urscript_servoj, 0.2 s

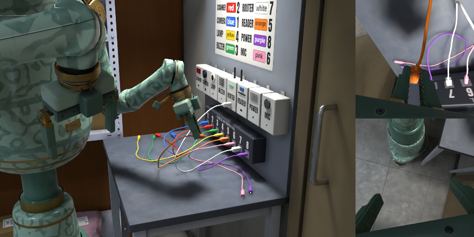R joints 75 59 -69 114 -114 116 -142, 358 -233 1165, -24 26 -93, 39 91 16, 110. L joints 1 14 -1 126 55 -129 64, 384 293 999, 36 8 -93, -18 98 1, 16. Torso joints 482. Base. Camera 766 -740 1394, -38 88 -30, 92 39 -2
servoj([1.3081, 1.0342, -1.2116, 1.9864, -1.9859, 2.0253, -2.4771]) # right
rq_move(0) # right
servoj([0.0128, 0.2454, -0.0196, 2.1938, 0.9522, -2.2500, 1.1207]) # left
rq_move(218) # left
set_torso([0.482])
set_base([0.000, 0.000, 0.0000])

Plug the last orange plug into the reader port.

servoj([1.3083, 1.0337, -1.2120, 1.9849, -1.9859, 2.0256, -2.4783]) # right
servoj([0.1572, 0.1880, 0.1256, 2.1097, 0.9832, -2.4379, 1.2770]) # left
rq_move(255) # left
set_base([0.000, 0.000, -0.0001])
